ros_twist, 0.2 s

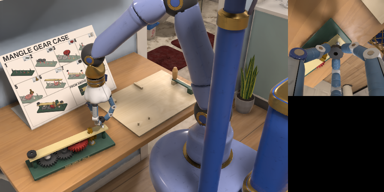R 401 180 106, 0 0 -100, -99 -17 0, 24, tips 0 -20 146, 18 10 145, -17 10 146. Base. Camera -393 658 843, 62 -53 -58, -66 -75 -1

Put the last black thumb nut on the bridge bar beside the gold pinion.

twist: {linear: {x: -0.008, y: -0.009, z: -0.021}, angular: {x: 0.10, y: -0.15, z: 0.01}}
gripper: {position: 0.009}
thumb: {thumb_x: 0.000, thumb_y: 0.000, thumb_z: 0.000}
index: {index_x: 0.000, index_y: 0.000, index_z: 0.000}
middle: {middle_x: 0.000, middle_y: 0.000, middle_z: 0.000}
cmd_vel: {linear: {x: 0.000, y: 0.000}, angular: {z: 0.00}}
